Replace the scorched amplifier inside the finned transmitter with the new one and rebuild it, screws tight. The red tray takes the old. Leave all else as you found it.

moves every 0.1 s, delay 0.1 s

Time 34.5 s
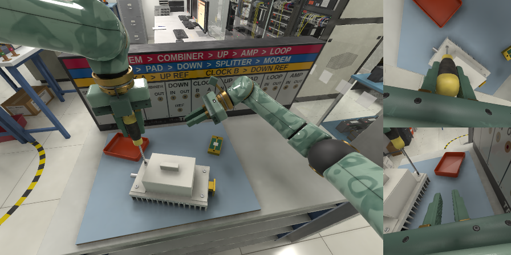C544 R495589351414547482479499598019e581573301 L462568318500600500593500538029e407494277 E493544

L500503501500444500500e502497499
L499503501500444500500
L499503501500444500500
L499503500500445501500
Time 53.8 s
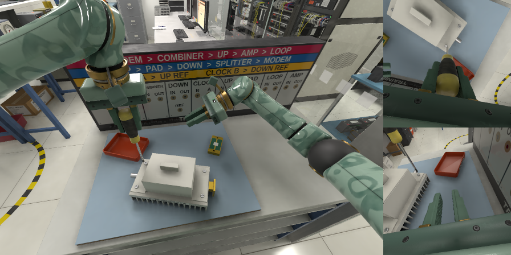C544 R495590351414547482479499598019e581573300 L461565319500600500403500477029e399532287 E493544

L501499499500556500500e500499500
L500499499500556500500e500499500
L500499499500555500500e500500500
L500499499500556500500e500500500
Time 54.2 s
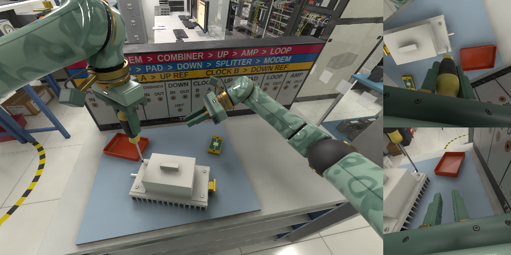C544 R495590351414547482479499598019e580573300 L461565318500600500424499565029e400532287 E493544

L500499498500552500500e501504501
L500499498500532500500
L500500499499511500500
L500500500499502500500
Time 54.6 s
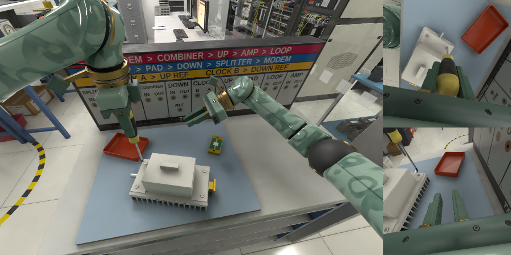C544 R495589351414547482479499598019e581573300 L461565318500600501483499598029e400533287 E493544

hold
hold
L503500499501500500500
L506501500
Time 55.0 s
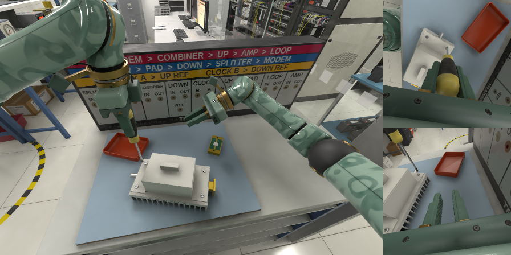C544 R495589351414547482479499598019e581573300 L461565318500600500485500599029e400534287 E493544

L505502500
L502503499500500499500
L500504499500498499500
L500504499500495500500
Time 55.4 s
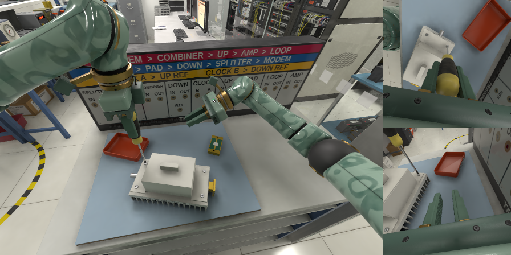C544 R495589351414547482479499598019e581573300 L463567318500600501484500599029e401535288 E493544

L500502500500491500500
L500501500500484500500
L500501500500468500500
L500501500500453500500
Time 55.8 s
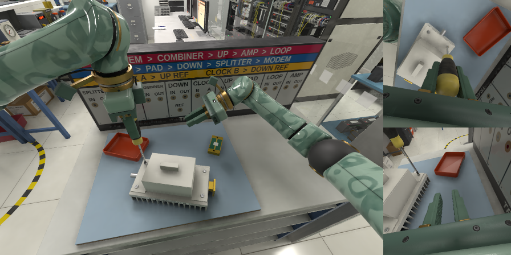C544 R495589351414547482479499598019e581573300 L463567319500600501465499594029e400534288 E493544

L500501500500446500500
L499501500499445500500
L499501500499445500500
L499501499499444500500
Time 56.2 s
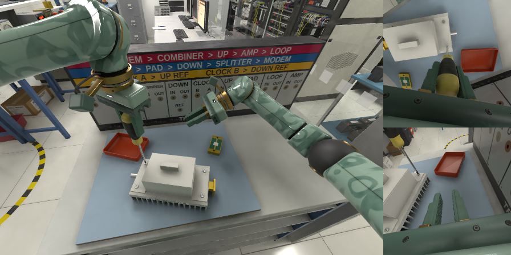C544 R495589351414547482479499598019e581573300 L462567319500600501408500540029e399526286 E493544

L499501498499445500500
L499501498499445500500
L499501498499445500500
L500502499499445500500
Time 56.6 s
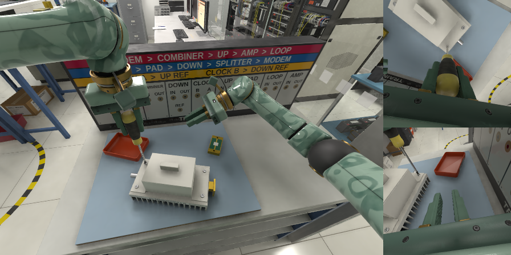C544 R495589351414547482479499598019e581573300 L462567319500600501405501469029e399516283 E493544

L500502498499445500500
L500502498499445500500
L500502498499445499500
L500502498499445499500
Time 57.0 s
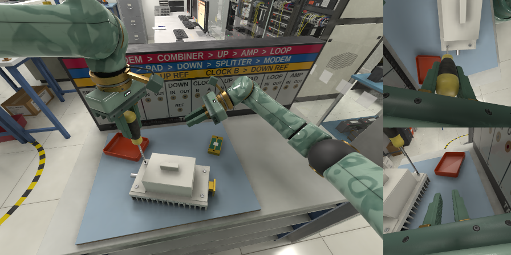C544 R495589351414547482479499598019e581573300 L462567319500600501459501409029e400507281 E493544

L501502498499445499500
L501502498499446500500e509478492
L501502498499445500500
L501502498499445500500e509484494
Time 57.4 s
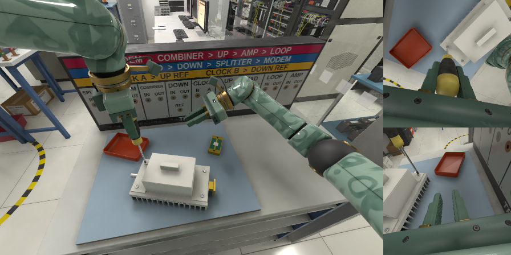C544 R495589351414547482479499598019e581573300 L462567318500600501548501412029e403498278 E493544

L501502499499445500500e506491497
L501502499500445500500e502497499
L501502499500445500500e500501501
L501502499500445500500e499502501
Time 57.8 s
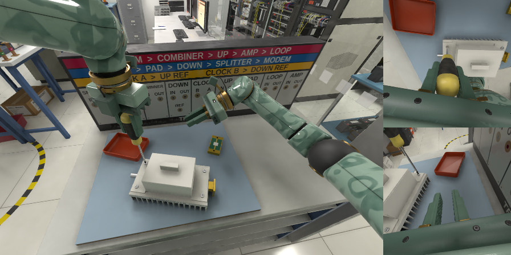C544 R495589351414547482479499598019e580573300 L462567318500600501597500476029e406493276 E493544

L501502499500445500500e500501501
L501502499500445500500e500500500
L501502500500445500500e501501501
L501502500500445500500
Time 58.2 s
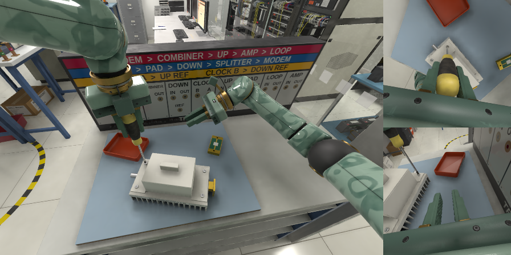C544 R495589351414547482479499598019e580573300 L462567318500600501583500555029e406493276 E493544

L500502500500445500500
L500502500500444500500
L500502500500445500500
L500502501500449500500
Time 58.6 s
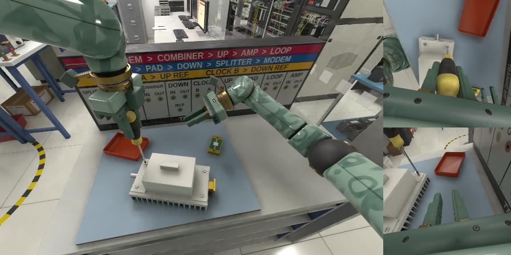C544 R495589351414547482479499598019e581573301 L462567318501600501526499597029e411488273 E493544

L500502500500468501500
hold
hold
L499502500500500500500
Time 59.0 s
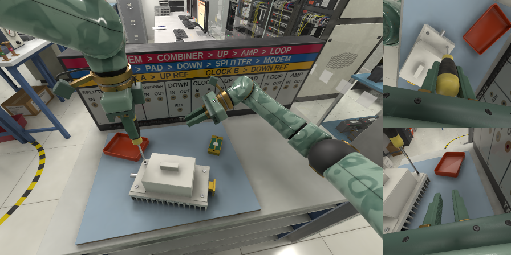C544 R495589351414547482479499598019e580573300 L463567318500600501476499597029e416482271 E493544

hold
L500502499500502500500
L500502499500506501500
L500500499500509500500
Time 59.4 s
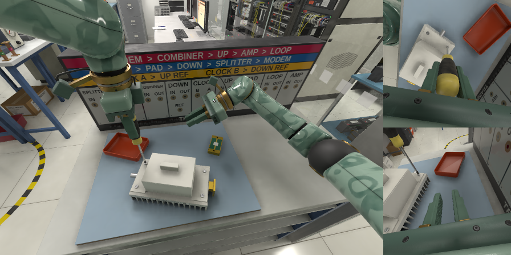C544 R495589351414547482479499598019e581573300 L463567318501600501477499597029e416483271 E493544

L499494500500507500500
L500486500500507500500
L501475499500524500500
L501468498500544500500e481512503
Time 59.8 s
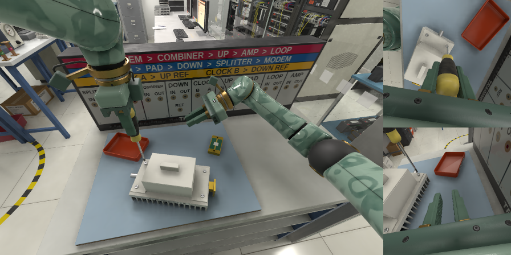C544 R495589351414547482479499598019e581573300 L463563318500600501491499600029e415483270 E493544

L501470499500553500500e481517507
L502475500500554500500
L505477499500553500500
L506477498500553500500
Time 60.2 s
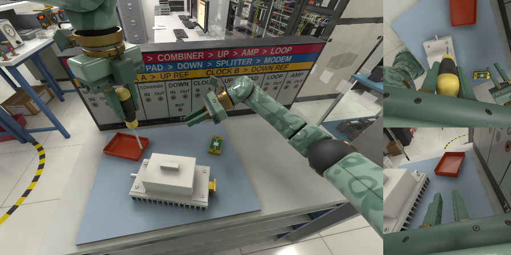C544 R495589351414547482479499598019e581573300 L463551318501600501564499577029e408488272 E493544

L511484498500554500500
L518492497500553500500
L522496497500553501500
L523497496500553500500
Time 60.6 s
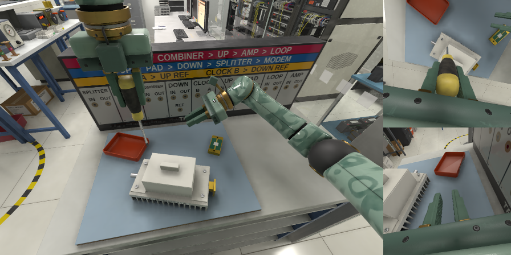C544 R495589351414547482479499598019e581573300 L469545317500600500600500507029e408493276 E493544

L524498496500554500500
L524498496500554500500
L524499496500554500500
L524500496500553499500
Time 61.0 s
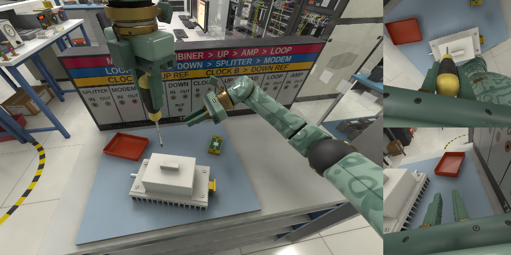C544 R495589351414547482479499598019e581573300 L479544316500600500574500432029e414500284 E493544

L524500496500553499500
L524499496501554500500
L524499496501554500500
L524500496500553500500
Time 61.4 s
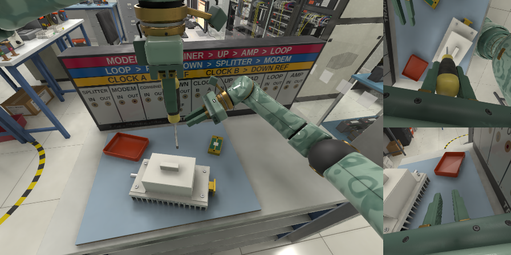C544 R495589351414547482479499598019e581573300 L490544314500600501501501400029e423508290 E493544

L523501496500553500500e524512508
L523501496500554500500e521504503
L522502496500553500500e520502502
L521503497501554499500e519503503
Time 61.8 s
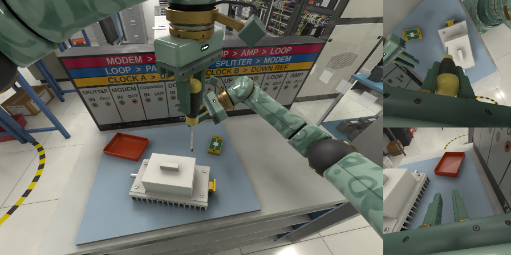C544 R495589351414547482479499598019e581573300 L500545313500600500429500430029e433513294 E493544

L518504497500554499500e517508503
L514506497500553500500e515509503
L510510498500554500500e509512503
L505513498500554499500e502511503
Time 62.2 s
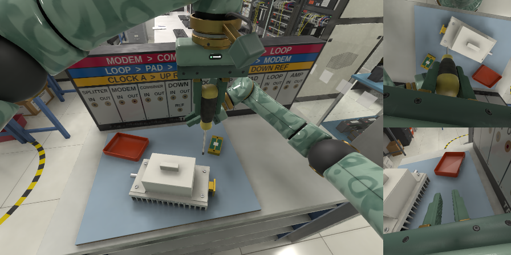C544 R495589351414547482479499598019e581573300 L507547312500600500400500502029e441515295 E493544

L503513498500554499500e500513503
L502513499501554500500e501514503
L501514500501554500500e500514503
L500515500500554500500e500515503
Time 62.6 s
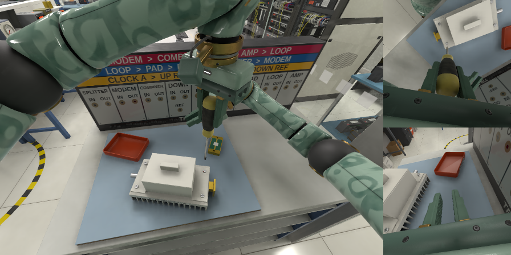C544 R495589351414547482479499598019e581573300 L509553312500600501433499574029e442521296 E493544

L499514500500554500500e498513502
L500514499500554500500e500515502
L500513499500553500500e501517502
L500512500500554500500
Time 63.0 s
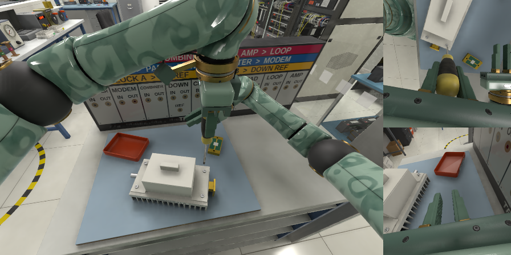C544 R495590351414547482479499598019e581573300 L508560312500600501508499600029e441528297 E493544

L499511500500554500500
L499511499500550500500
L500507499500532500500
hold
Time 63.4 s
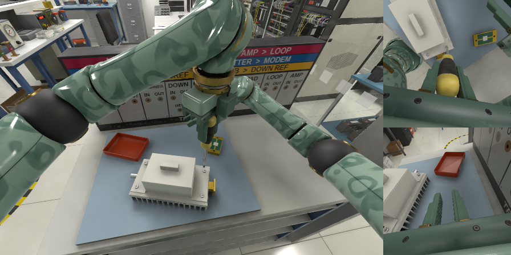C544 R495590351414547482479499598019e581573300 L508565312501600500573499568029e443539298 E493544

hold
hold
L501501498500500501500
L502504497
L502506497
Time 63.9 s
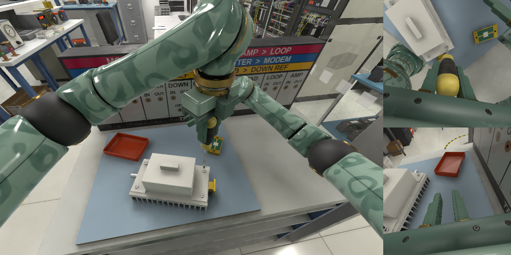C544 R495590351414547482479499598019e581573300 L508566312500600500576500565029e444540298 E493544

L501506498
L500504499
hold
hold
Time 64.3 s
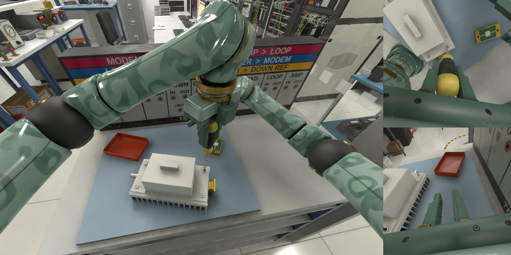C544 R495590351414547482479499598019e581573300 L509568311500600500576500565029e444542297 E493544

L499501500500491500500
L499502500500480500500
L500503500500466501500
L500503500500454501500e496487501
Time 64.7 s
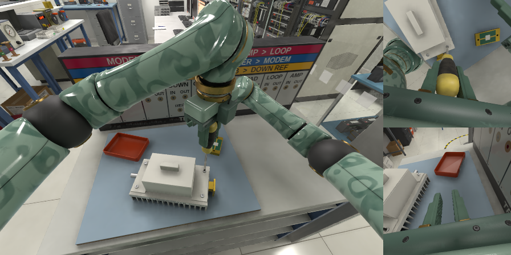C544 R495590351414547482479499598019e580573300 L509568312500600500570500572029e443541298 E493544

L500503501500448501500
L500502501499446501500
L499502500500446501500
L499502500500446501500
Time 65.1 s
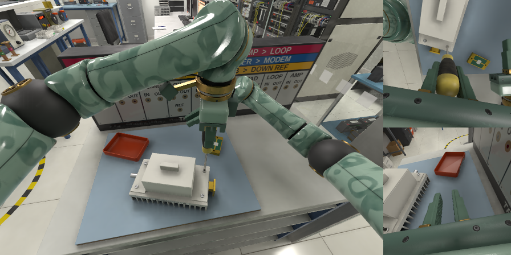C544 R495589351414547482479499598019e581573300 L509568312500600500499500600029e441534298 E493544

L499502500499446501500
L499502500499446502500
L499502500499447502500
L499502499499446502500
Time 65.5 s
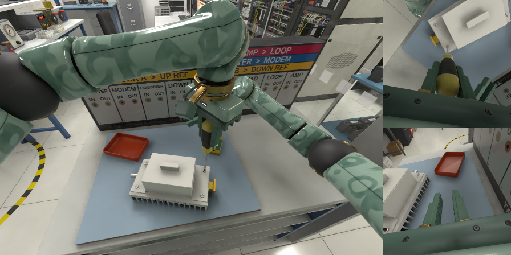C544 R495589351414547482479499598019e581573300 L509568312501600501428500569029e439523297 E493544

L498502499499446501500
L498502499499446501500
L499503499499446501500
L499503498499447502500
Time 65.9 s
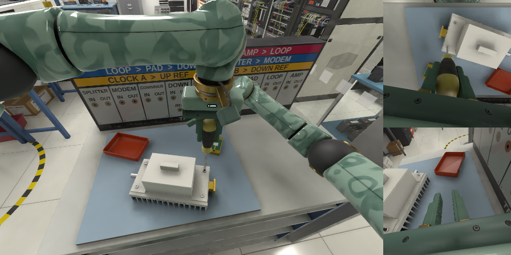C544 R495589351414547482479499598019e581573300 L509568313501600501400501496029e438513294 E493544

L499503498499447501500
L499503498499446501500
L499503498499445501500
L500503498499446501500
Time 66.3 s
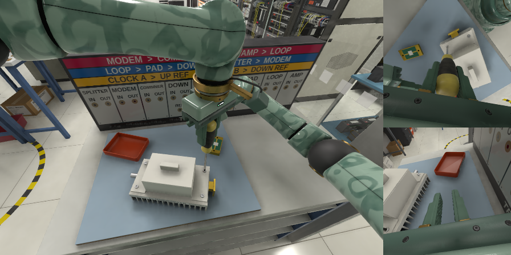C544 R495589351414547482479499598019e581573300 L508568313500600501426501433029e440504291 E493544

L500503498500446501500
L500503498500446501500e507488493
L500503499500446501500e503497498
L500503499500447501500e502499499
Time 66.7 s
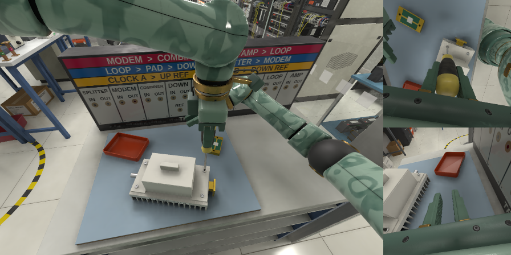C544 R495589351414547482479499598019e581573300 L508568312500600500497500400029e443496286 E493544

L500503499500446501500e502499499
L500503499500446501500e501500500
L500503499500446501500e499502501
L499503500500446501500e500502501
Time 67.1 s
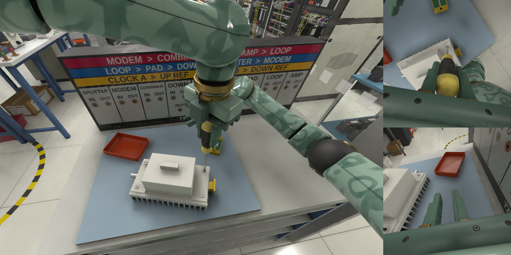C544 R495589351414547482479499598019e581573300 L508568312500600500569500428029e443496286 E493544

L499503500500447501500e500502501
L500503500501446501500e501501501
L500503500501446501500e502500500
L500503500501446501500e503499499
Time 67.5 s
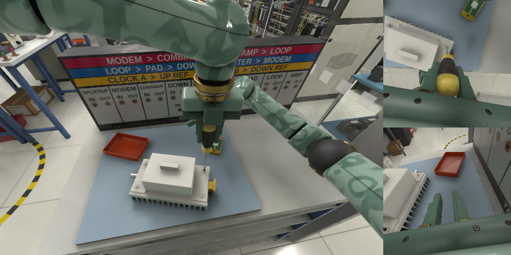C544 R495589351414547482479499598019e580573300 L509568312500600499600500499029e443496286 E493544

L499503501500447502500e504495496
L499503501500447502500
L499504500501446502500
L499504500501449502500
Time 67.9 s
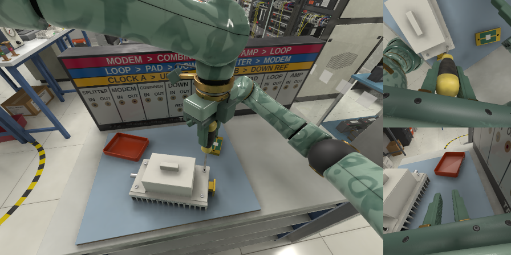C544 R495589351414547482479499598019e580573300 L509568312501600499570500571029e445493284 E493544

L499504500500469502500
L499504500500488502500
hold
L498504500
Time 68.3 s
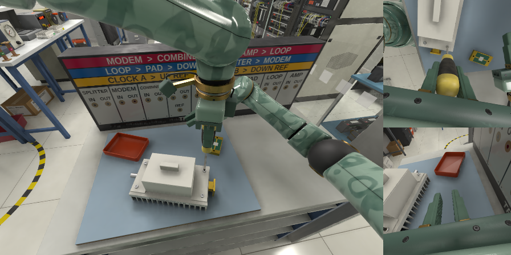C544 R495590351414547482479499598019e580573300 L509568312501600500519500598029e448489280 E493544

L498503500500501501500
L498498500500505502500
L498494500500513502500
L498493499500530501500
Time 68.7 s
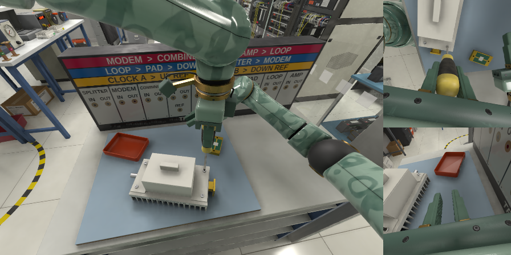C544 R495589351414547482479499598019e580573300 L509568312501600500522500598029e448489280 E493544

L500496498500547500500
L500499499500554499500
L499500500500555499500
L499500499500556500500
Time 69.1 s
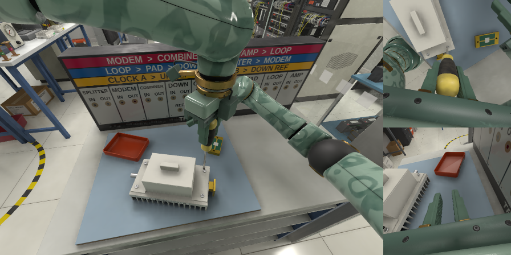C544 R495589351414547482479499598019e581573300 L509566312500600500574500567029e444495285 E493544

L499500499500555500500
L499499499499555500500
L499500500499556500500
L499500500500555500500
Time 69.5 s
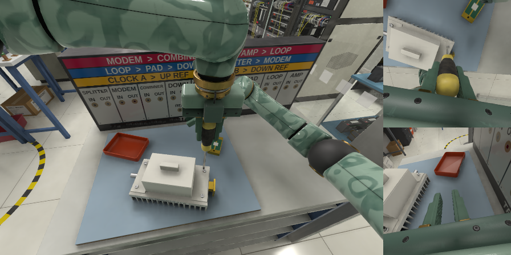C544 R495589351414547482479499598019e581573300 L508566312500600500599500490029e439505291 E493544

L499500500500555499500
L499499500500555499500
L499499500500555500500
L500500500500556500500
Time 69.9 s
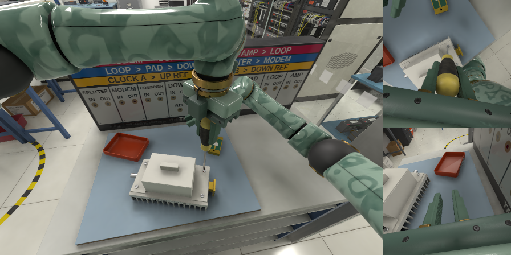C544 R495589351414547482479499598019e581573300 L508566312500600500560500420029e437515295 E493544

L501500500500556500500
L500500500500556500500e504526505
L500499500500556500500
L500499500500555500500
